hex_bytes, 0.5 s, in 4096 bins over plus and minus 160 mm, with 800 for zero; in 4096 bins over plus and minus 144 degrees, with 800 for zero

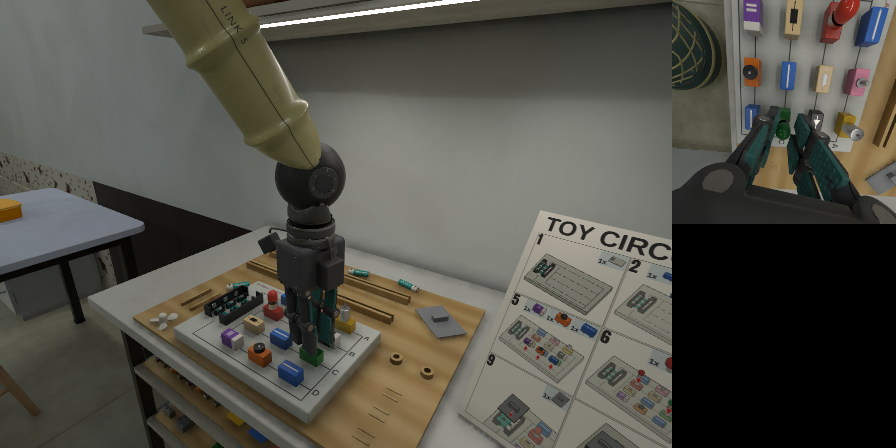R -32 327 425, -1 100 0, 72 0 69, 21. Camera 1213, 0 35 94, 100 -1 0

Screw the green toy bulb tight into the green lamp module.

7FE8038008037FB477CED
